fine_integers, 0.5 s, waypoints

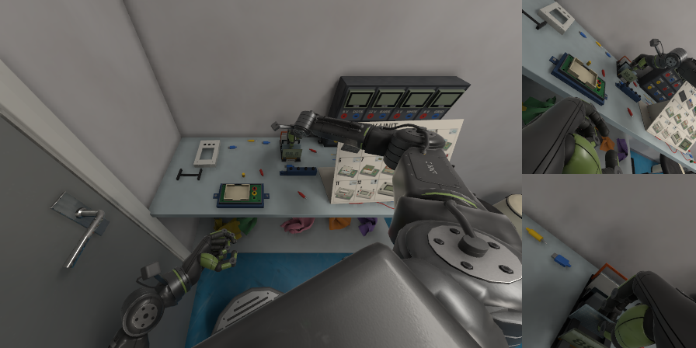R 603 -423 67, 5 -2 -100, 90 -42 5, 0, tips 15 39 124, 24 53 126, 6 53 126, -10 40 63, -21 39 57. L 258 -46 116, -27 -94 -19, -94 22 25, 10, tips 17 -29 106, 18 -65 108, 6 -43 74, -10 -40 66, -21 -39 60. Base. Head -25 49. Camera 92 -35 596, 59 -27 -76, -42 -91 0
60333,-42314,6662,26122,16619,448,0,1536,3879,12428,2362,5332,12576,637,5342,12583,-970,4018,6336,-2089,3929,5664,25816,-4582,11575,12724,-13049,7462,978,1728,-2919,10648,1750,-6455,10786,619,-4339,7428,-957,-4040,6591,-2138,-3931,5965,0,0,0,-4359,8635

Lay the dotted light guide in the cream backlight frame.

60306,-42371,12263,26121,16610,458,3,1618,4568,12282,2272,4890,12461,617,4961,12470,-967,4116,6006,-2092,4031,5400,25788,-4566,11586,12700,-13063,7477,999,1730,-2897,10658,1720,-6453,10785,614,-4355,7394,-958,-4041,6601,-2151,-3927,5994,-3,1,1,-4338,8631
